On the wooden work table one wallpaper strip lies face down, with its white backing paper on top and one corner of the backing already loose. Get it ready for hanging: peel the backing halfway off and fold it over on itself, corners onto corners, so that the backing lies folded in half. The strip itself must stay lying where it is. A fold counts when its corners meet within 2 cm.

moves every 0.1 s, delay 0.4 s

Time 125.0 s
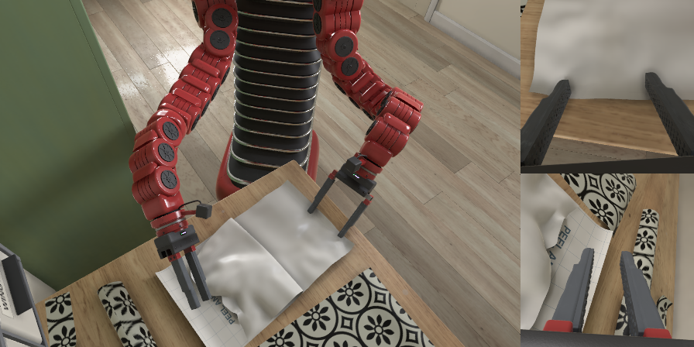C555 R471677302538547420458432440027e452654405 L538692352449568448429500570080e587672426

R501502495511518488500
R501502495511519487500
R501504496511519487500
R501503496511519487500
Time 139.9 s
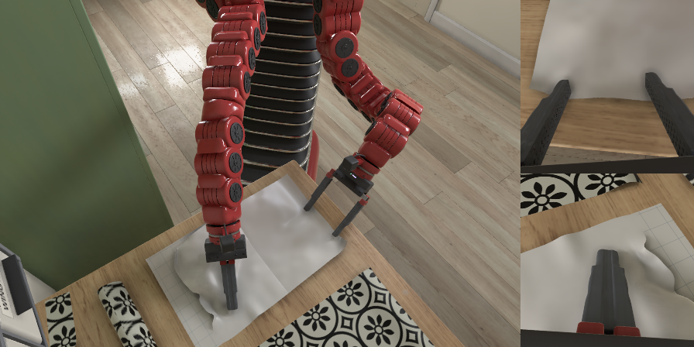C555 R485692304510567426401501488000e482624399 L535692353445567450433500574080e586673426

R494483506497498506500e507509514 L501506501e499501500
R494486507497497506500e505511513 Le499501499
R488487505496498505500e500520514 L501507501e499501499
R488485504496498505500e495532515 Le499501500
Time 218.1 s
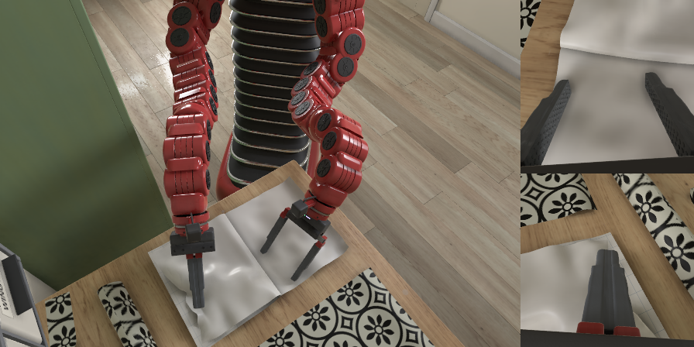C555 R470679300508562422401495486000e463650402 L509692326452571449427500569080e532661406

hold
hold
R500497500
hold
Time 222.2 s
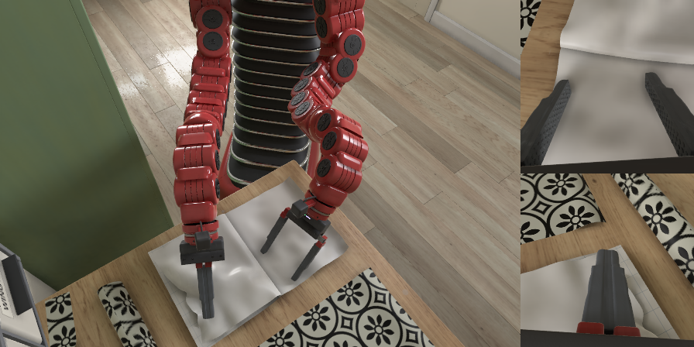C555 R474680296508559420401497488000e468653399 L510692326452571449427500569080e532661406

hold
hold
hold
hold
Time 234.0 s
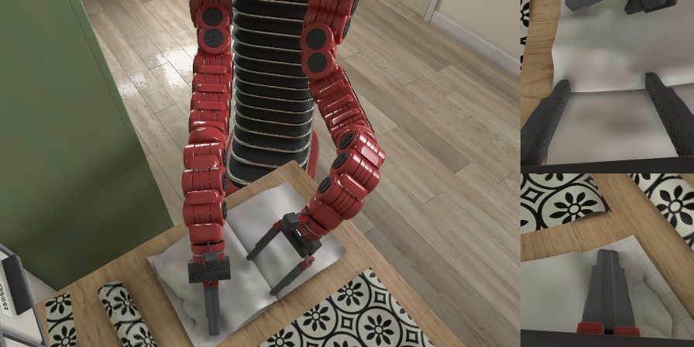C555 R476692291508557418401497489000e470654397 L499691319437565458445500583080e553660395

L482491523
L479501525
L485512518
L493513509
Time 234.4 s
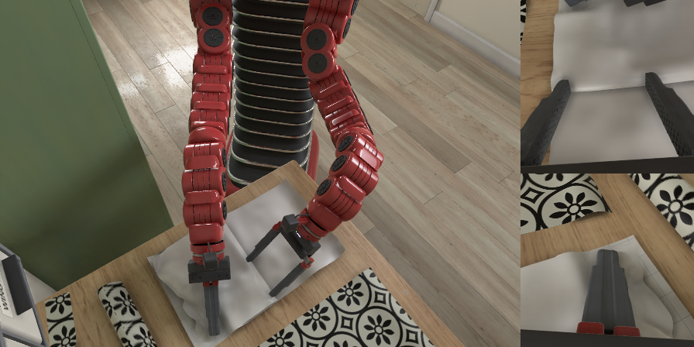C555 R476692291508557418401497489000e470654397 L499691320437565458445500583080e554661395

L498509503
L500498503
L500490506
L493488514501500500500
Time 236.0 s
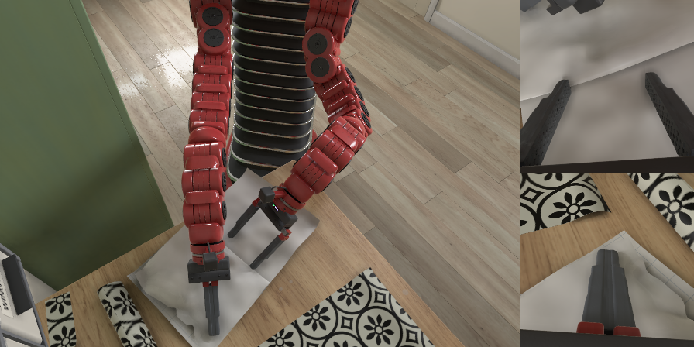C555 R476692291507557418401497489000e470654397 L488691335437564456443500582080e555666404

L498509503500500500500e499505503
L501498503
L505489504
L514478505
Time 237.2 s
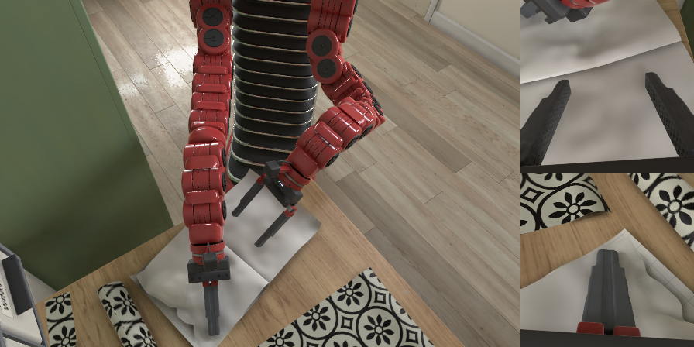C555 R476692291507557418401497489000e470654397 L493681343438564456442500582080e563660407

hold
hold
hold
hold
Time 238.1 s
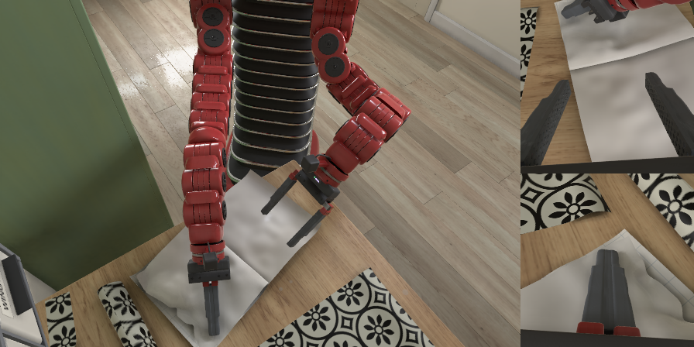C555 R476692291507557418401497489000e470654397 L508670338438565456443500582080e571653403

Le491511493
Le491510494
L496501502500499500500
L488508504501496499500
L480516507501492499500
L473522509501489499500e472520512
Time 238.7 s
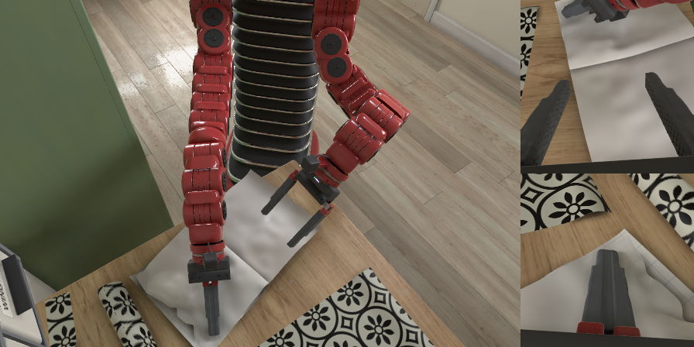C555 R476692291507557418401497489000e470655397 L508670338438565456443500582080e569656402

L469525511501488498500e458529514
L466527511501488499500e442536516
L468531511501487499500e435539523
L476531509501489499500e448534524
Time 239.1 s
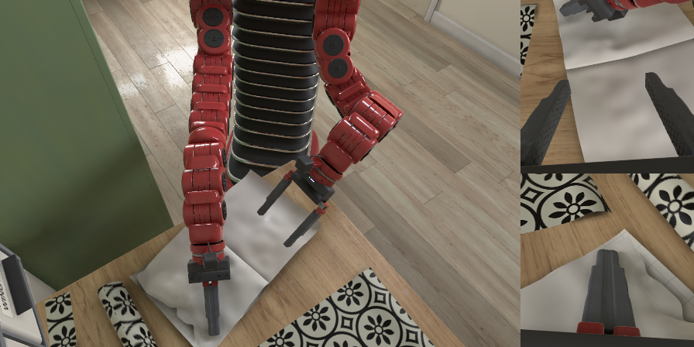C555 R476692291507557418401497489000e470655397 L505673339440565454439500580080e566659403

L486533506
L495527503
R500501500e503493498 L499520501
Re504492498 L502513501500501500500
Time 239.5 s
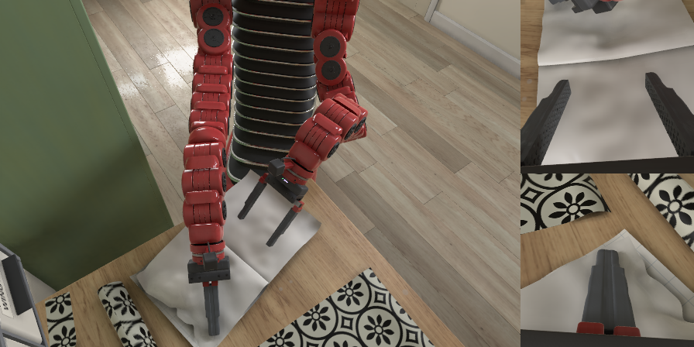C555 R476692291507557418401497489000e470654397 L495682342447567447429500571080e551669408

R501500500 L504507500500502500500
R503500500 L509504499500504500500
R504500500e507491498 L514504497501505500500
R505500500e508490498 L519504496501507499500
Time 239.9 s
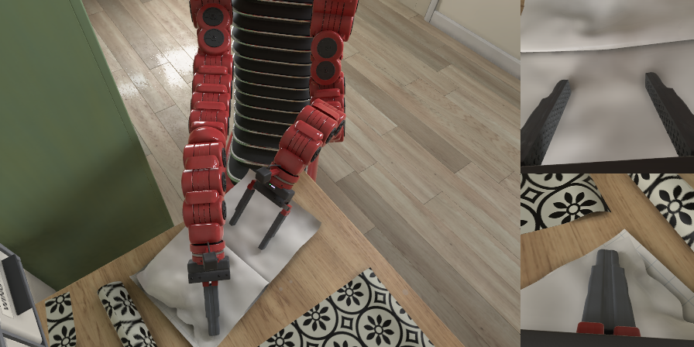C555 R476692291508557418401497489000e470654397 L491691343451567445425500566080e543677414

R507500501e510490498 L522504495501508499500
R507500501e509492498 L523504495501509499500
R508500501e510491499 L524503495501509499500
R507500500e509490498 L523504495501508499500
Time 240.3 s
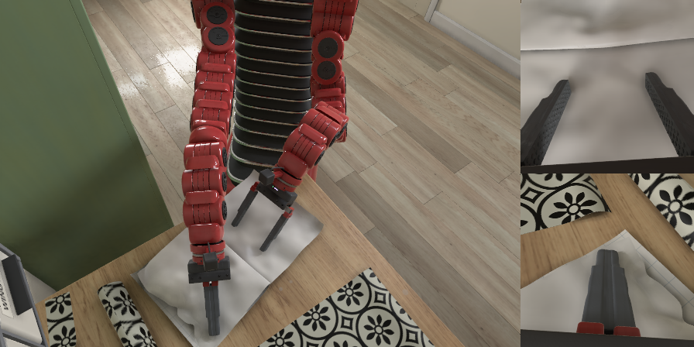C555 R477692291507557418401497489000e472653397 L493692343449566446427500569080e546678414

R506500500e508490498 L521504494501507499500
R505500500e508489498 L517503495501506500500
R503500501e507489497 L513503496501505499500
Re506488497 L509503498
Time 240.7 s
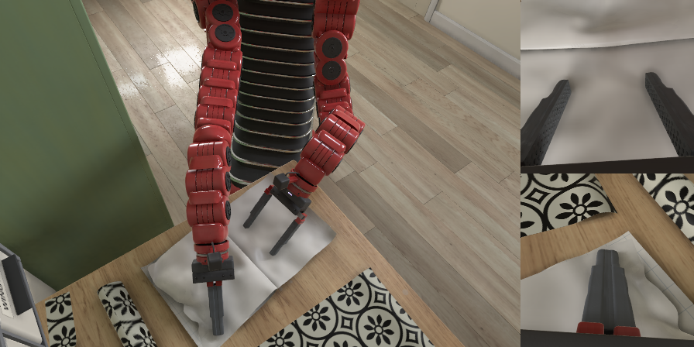C555 R479692291508557418401497489000e474651397 L499692341444567451434500575080e552676411

hold
hold
hold
hold
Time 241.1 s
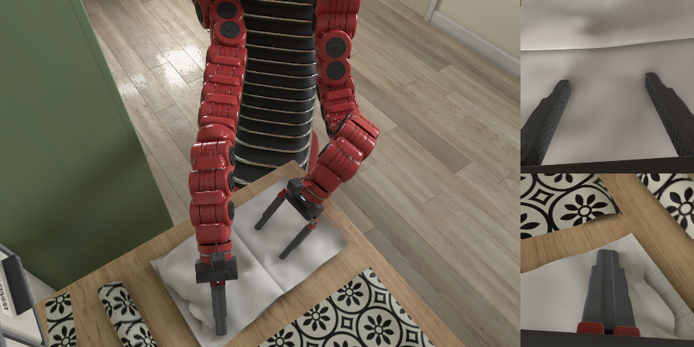C555 R480692291508557418401497489000e477648397 L505692340440567455440500580080e558675408

R500501500e501493497
R500502500e502491495
Re501492497 L502500500
L502495500
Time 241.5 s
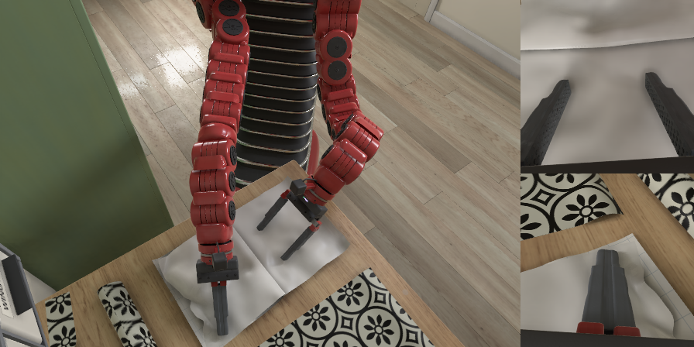C555 R481692291508557418401497489000e478647397 L506692339440567456441500581080e558675408

L502488501
L502480502
L504473503
L505467505
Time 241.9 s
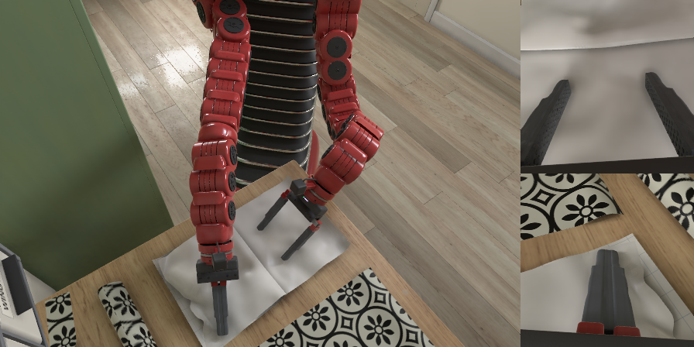C555 R481692291507557418401497489000e478645397 L506692339440567456441500581080e558675408

L507464506e510477489
L510462506e518474489
L515465505e527473491
L520468505e531473493
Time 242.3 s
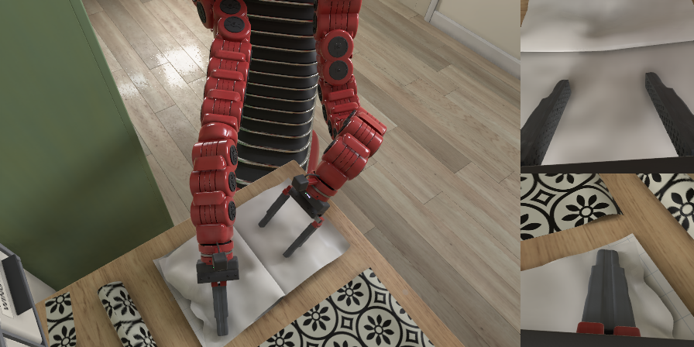C555 R481692291507557418401497489000e478645397 L507687340441567456441500580080e559672407

L522473504e533474496
R500501501 L522476503e531477498
R499496501 L518481502e524482499
R499490502e503485498 L514485502e518486501
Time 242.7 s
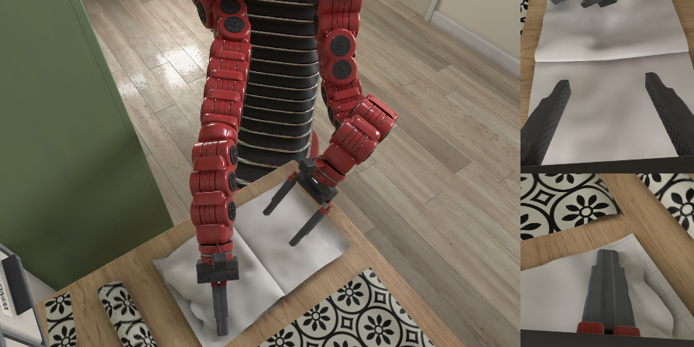C555 R481692291507557418401497489000e478645397 L510676342441567456440500580080e563664404

R498483507e506480503 L509490501
R497478514e510478508
R497480522501499500500e510479514
R496483525e509479517
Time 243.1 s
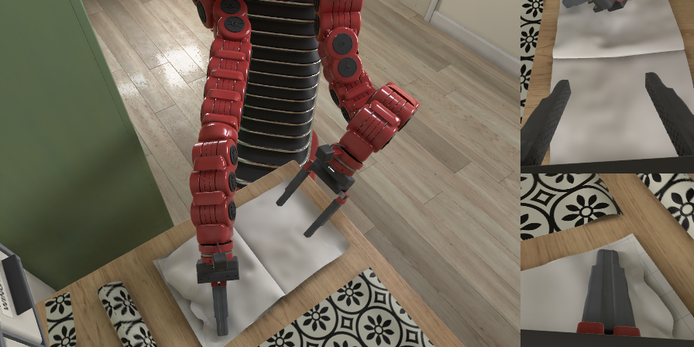C555 R481692291507557418401497489000e478645397 L517668342441567456441500580080e573656403

R496488523
R497491519501500500500
hold
R498497507
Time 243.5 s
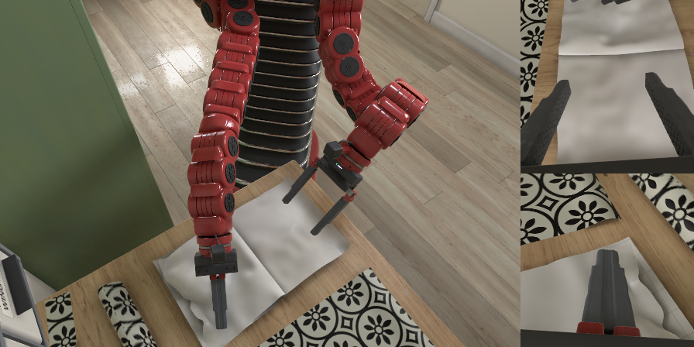C555 R480686294508557419401497488000e481639399 L519666342441568456441500581080e576654403

R499498503 L499499501
hold
hold
hold
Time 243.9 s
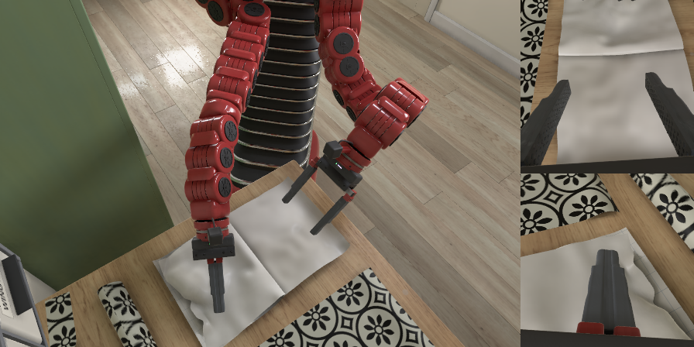C555 R479684300508558419401497488000e482636405 L519666342441568456441500581080e576654403

hold
R499498502 L499498502
hold
hold
hold
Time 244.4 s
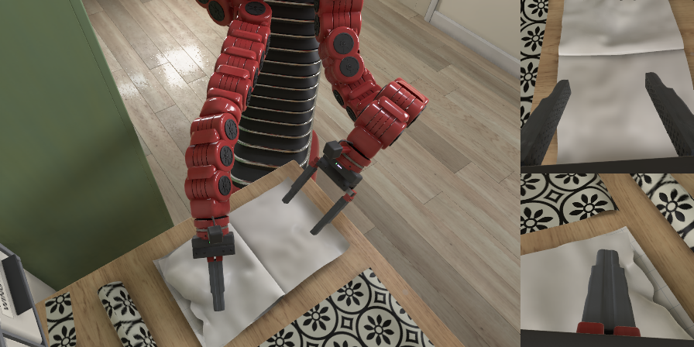C555 R479683301508559419401497488000e483635405 L519665343441568456441500581080e576654403

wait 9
R498496505500499501540
R496493508501499502540
R495490510501498503540
R495488510501498503540
R492486509500499503540e497503506
R487483507499500502540e487516507
R492487509500499503540e479530508
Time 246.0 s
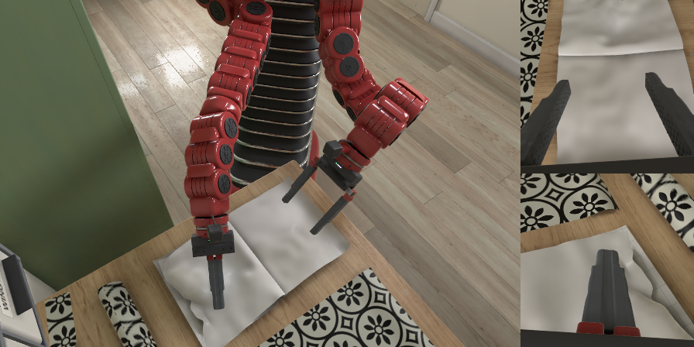C555 R479683302508559420401496487000e483635406 L519666343441568456441500581080e576654403

R494487517502496504540e466533511
R494485526504494506540e457527511
R491481532505493508540e451517511
R482480537507491509500e446506508
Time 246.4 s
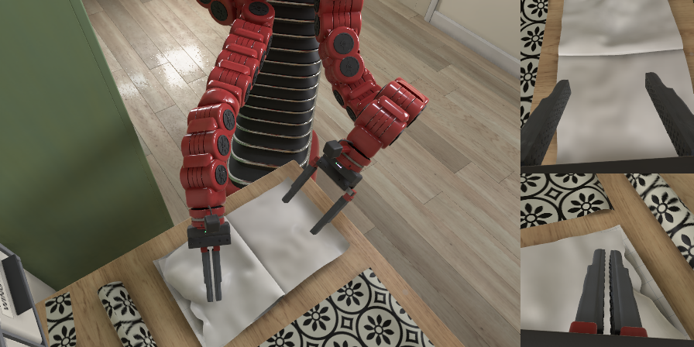C555 R476679304507560420401493486011e482636409 L519665343441568456441500581080e576654403

R470483541511489511500e444497503 L499498501
R462485540513488511500e447492498
R463486534512489509500e457489496
R472488524509492506500e471491495
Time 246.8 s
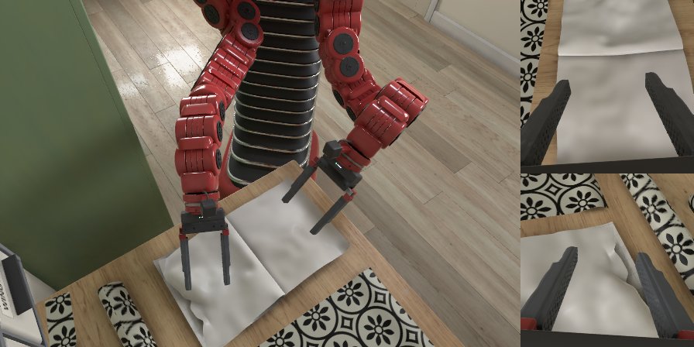C555 R473672312506562422403486481076e466644413 L519665343441568456441500581080e576654403

Re485494496
hold
L500499501
hold
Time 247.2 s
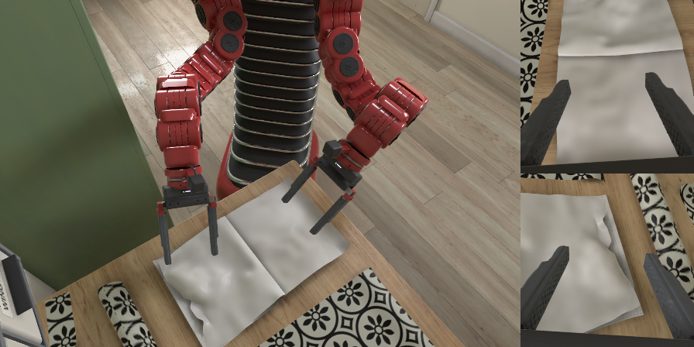C555 R464668322506571430407478470080e453643414 L519665343441568456441500581080e576654403

hold
R497500504498497504460e500500499 L495501498500499500500e498499500
R494502507495493509460e487514508 L489503494500498500500e495498499
R491504511492490514460e481521513 L481506490500497499500e486498496
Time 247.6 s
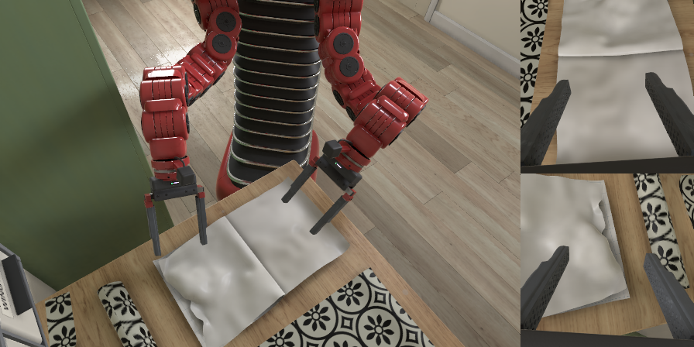C555 R460666326507574433409477465080e449642413 L519665343441568456441500581080e576654403

R488505513491488516460 L476507486500496499500e478500493
R488505513491487517471 L473509485501496499500e473500492
R488507514491487517500 L473510484501495499500e470501491
R489506513491486518500 L472510483501495498500
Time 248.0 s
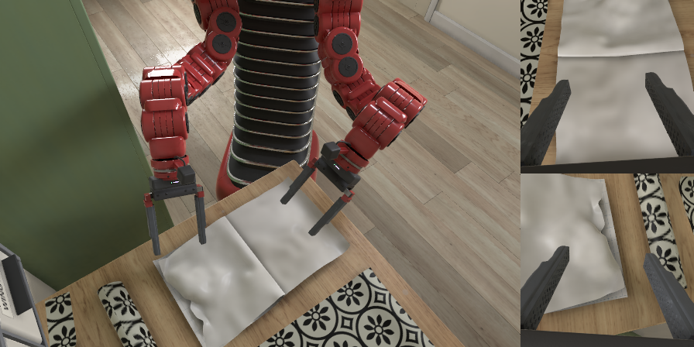C555 R459667327505573432412470462066e446644415 L517666341441568456440500580080e574653402

R489507513491486518500 L472510483500494498500
R490506513491486518500e482522522 L472510483500495498500e477502495
R491505513491486517500e483522523 L471510484500495498500e465502493
R491507513491487517500e486524523 L472510484501495498500
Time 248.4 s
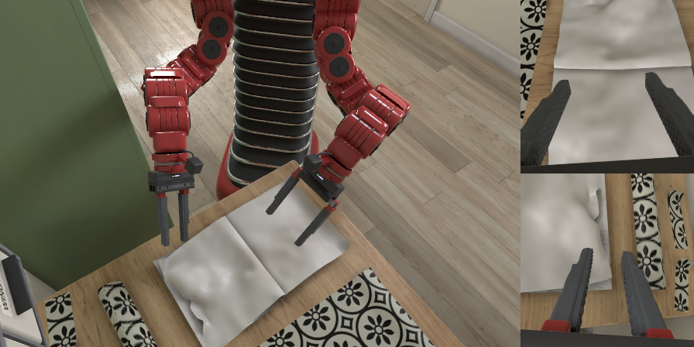C555 R456669330501566425426450455030e439651423 L509670336444569455437499577080e566653400

R490507512491487518500e487524523 L472511483501494498500
R491510509491488519500 L472511483501494499500
R492512506492489520500e494521520 L473511484500495499500
R494514504493490521500e498520518 L477517486500496499500
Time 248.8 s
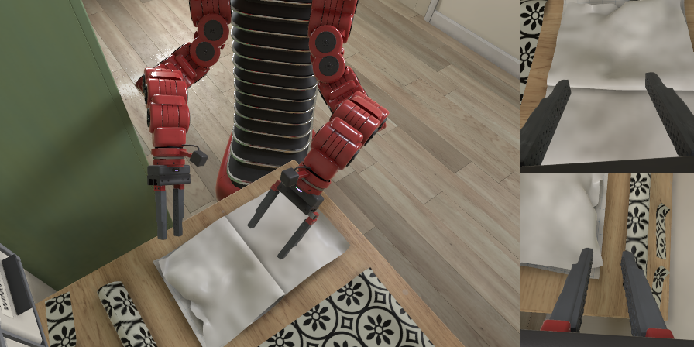C555 R452671335500558419445432451030e434657430 L500673330447571452433500574080e555653397

R494515503493491521500e499520517 L481522488500497499500
R494517503493491521500e500522517 L485526491
R495515503492491521500e500521517 L489527493
R495515503493491521500e499518516 L491525494
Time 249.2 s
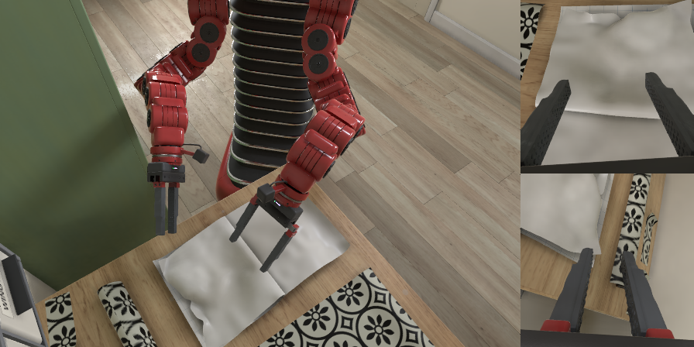C555 R449674337499550414468418452030e431664437 L491677325451572451429499570080e544654395

R496514503493492519500e499517516 L493523496
R496512502494493517500e501517512 L496520498
R497510502495494514500e501515510 L498517499
R498507502497496510500 L500512500
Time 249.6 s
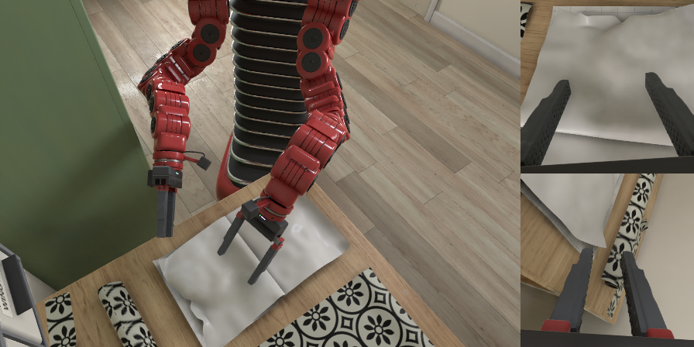C555 R447680338497543410493410457030e431670443 L485685321452572450428499569080e538657395

L500508501
hold
hold
hold
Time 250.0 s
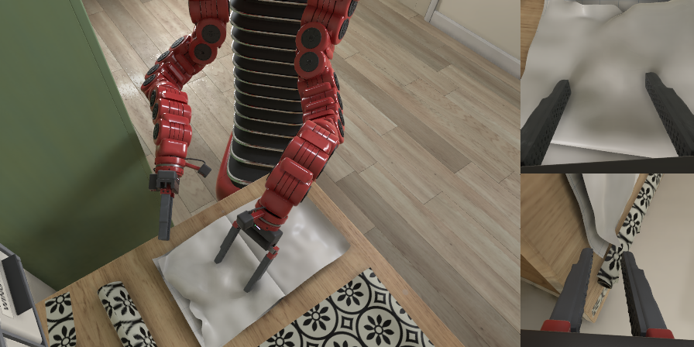C555 R446684338497537407513408463030e431675446 L484691320452572450427500569080e537661396

hold
hold
R500500500
R500500499
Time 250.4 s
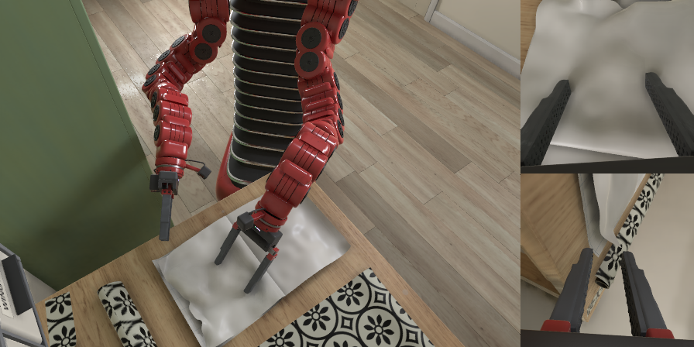C555 R446685338497536407516408464030e431675447 L484692320452572449427500569080e537661396

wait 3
R504500500499497506500e502503500
R507501498498493513500e503505499
R508503493499491519500e504502496
R507504488499491521500e506501491
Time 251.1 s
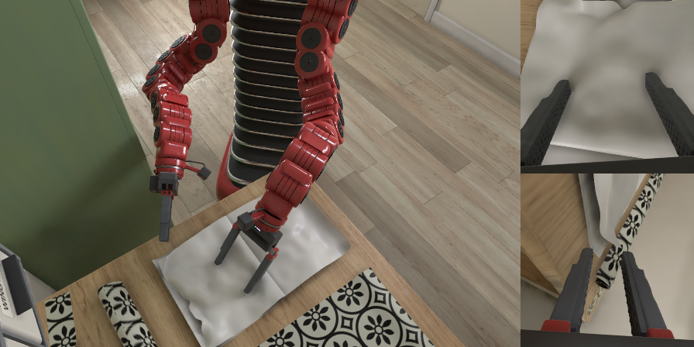C555 R446685338497536407516408464030e431675446 L484692320452572449427500569080e537661396

R504503484500494516500e510503486
R503501481
R501500480
R501500480
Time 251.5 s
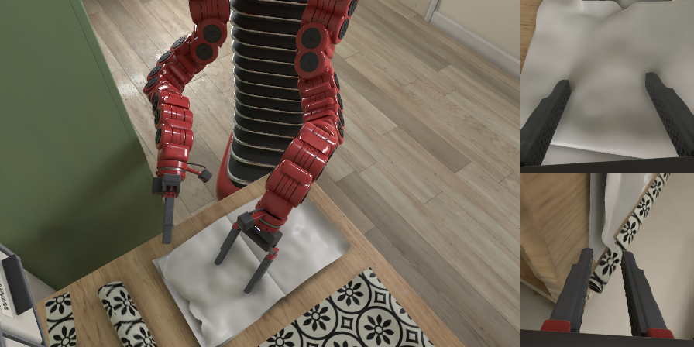C555 R447686337498535406531411467030e432676446 L484692320452572449427500569080e537661396

R501499481
R500500482
R500499483 L500504501501500499500
R501498484
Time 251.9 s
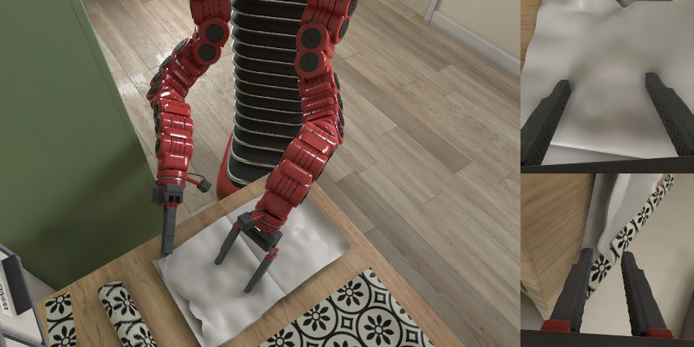C555 R448687330498534406542415468030e435676441 L484692320452572449427500569080e537661396

R501498486
R500499488
hold
hold
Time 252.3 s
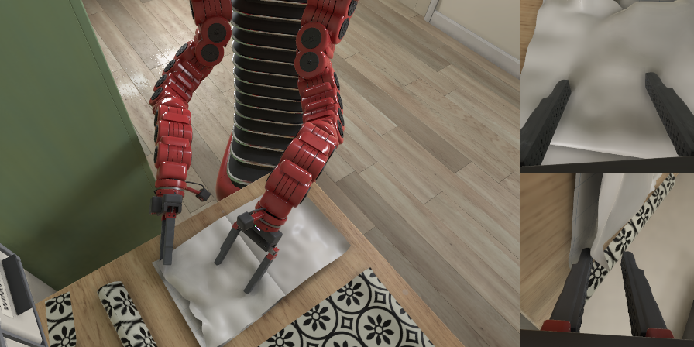C555 R448687324499534406542415468030e438676435 L484692320452572449427500569080e537661396

R500499499
hold
hold
hold
